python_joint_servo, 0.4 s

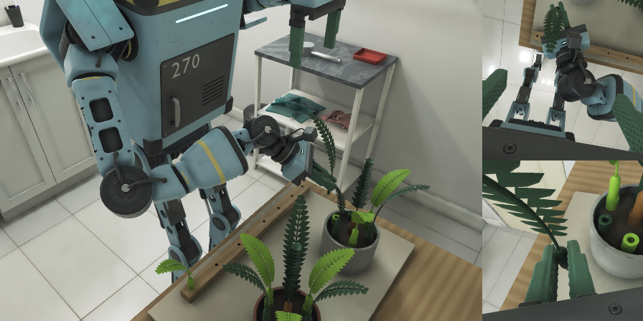R joints 55 25 -69 110 12 -63 51, 501 1 142, 72 39 -58, 48 -88 0, 12. L joints 115 1 -68 72 98 -115 75, 431 -28 455, 0 0 -100, 0 -100 0, 110. Torso joints 508. Base. Camera 770 -639 730, -51 60 -62, 76 65 0
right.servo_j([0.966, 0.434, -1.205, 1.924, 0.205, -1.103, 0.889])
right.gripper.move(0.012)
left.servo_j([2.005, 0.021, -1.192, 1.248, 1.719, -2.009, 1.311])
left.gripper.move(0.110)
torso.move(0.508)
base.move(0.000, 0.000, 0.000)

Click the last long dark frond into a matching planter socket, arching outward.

right.servo_j([0.947, 0.281, -1.182, 1.857, 0.014, -1.385, 1.077])
right.gripper.move(0.007)
left.servo_j([2.005, 0.022, -1.192, 1.249, 1.719, -2.009, 1.311])
